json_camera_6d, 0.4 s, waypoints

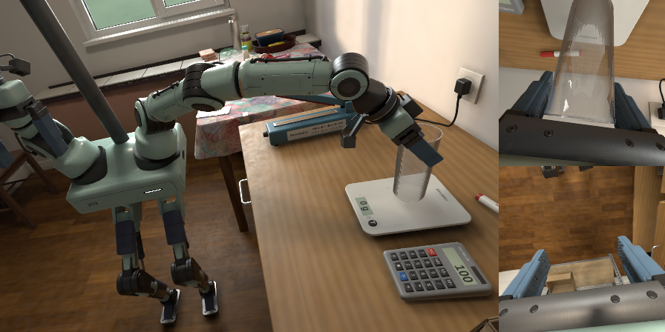R -397 -23 518, 18 80 57, 98 -21 -2, 94. L 353 -39 576, 78 54 31, 9 -59 80, 77. Camera 525, -18 -80 -57
{"right": {"position": [-0.397, -0.023, 0.518], "rotation": [-0.108, -0.564, 0.819, 0.977, -0.212, -0.016], "gripper": 0.094}, "left": {"position": [0.353, -0.039, 0.576], "rotation": [-0.615, 0.601, 0.511, 0.086, -0.593, 0.800], "gripper": 0.077}}

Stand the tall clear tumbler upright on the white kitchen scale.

{"right": {"position": [-0.397, -0.023, 0.518], "rotation": [-0.108, -0.564, 0.819, 0.977, -0.211, -0.016], "gripper": 0.094}, "left": {"position": [0.359, -0.031, 0.581], "rotation": [-0.607, 0.664, 0.437, -0.043, -0.576, 0.816], "gripper": 0.072}}
